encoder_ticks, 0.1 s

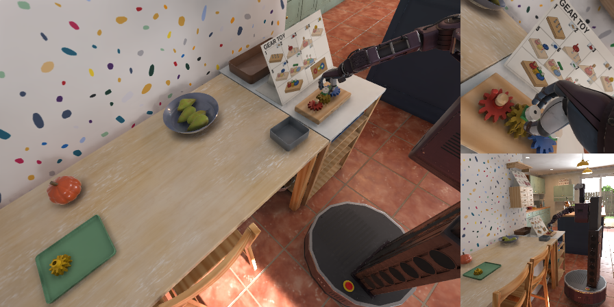R joints 84 45 -107 99 45 -52 71, 559 -160 98, -1 0 -100, 100 6 -1, 32, tips 13 17 105, 20 61 106, 5 62 105, -8 34 55, -18 34 48. Torso joints 634. Base. Camera 54 605 809, 54 -25 -81, -55 -83 -11
2998,2566,834,3178,2555,1458,2858,32,13,17,105,20,61,106,5,62,105,-8,34,55,-18,34,48,634,0,0,2048

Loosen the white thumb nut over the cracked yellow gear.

2991,2479,841,3163,2529,1208,3192,32,13,17,105,20,61,106,5,61,105,-8,34,55,-18,33,50,636,0,0,2048
